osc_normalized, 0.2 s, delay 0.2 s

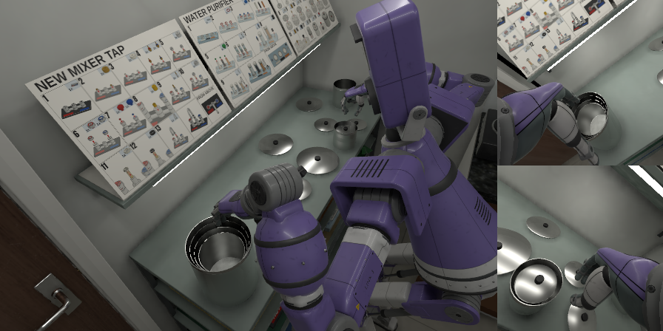R 385 -422 122, 2 1 -100, 100 1 2, 28, tips 15 25 125, 23 68 126, 6 69 125, -10 40 66. L 304 408 302, 0 0 -100, -100 0 0, 96, tips 15 12 123, 21 -106 124, 4 -106 125, -13 -107 122. Base. Camera -6 701 847, 52 -55 -65, -79 -60 -11

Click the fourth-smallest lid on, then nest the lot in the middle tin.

[-0.003, -0.193, -0.160, 0.009, 0.012, -0.103, 0.40, 0.000, 0.000, 0.000, 0.000, 0.000, 0.000, 0.000, 0.000, 0.000, 0.000, 0.000, 0.000, 0.000, 0.000, 0.000, 0.000, 0.000, 0.000, -1.00, 0.000, 0.000, 0.000, 0.000, 0.000, 0.000, 0.000, 0.000, 0.000, 0.000, 0.000, 0.000, 0.000, 0.000, 0.000]
